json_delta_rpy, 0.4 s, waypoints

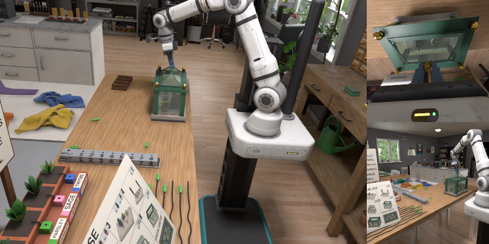R -229 -414 245, 0 25 -97, -100 1 0, 19. Base. Camera 1162 -420 733, -86 5 -50, 2 100 8

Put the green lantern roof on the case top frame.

{"arm": {"position": {"x": -0.5, "y": 0.0, "z": -2.6}, "grip": 0.29}}
